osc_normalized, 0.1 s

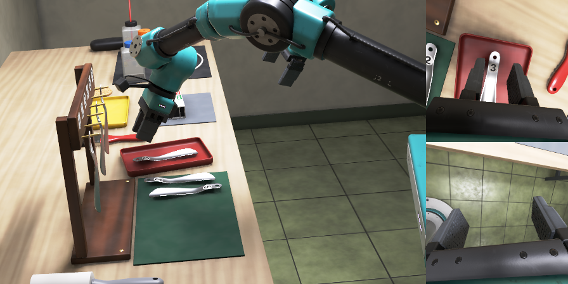R 472 -314 964, 48 -9 -87, 46 -82 34, 94. L 772 -88 881, 44 22 -87, 44 -90 0, 36. Camera 308 1402 1512, 18 -90 -40, -98 -17 -6

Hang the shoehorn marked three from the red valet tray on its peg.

[0.000, 0.000, 0.000, 0.000, 0.000, 0.000, -1.00, 0.025, 0.014, -0.057, 0.000, 0.000, 0.000, 0.24]
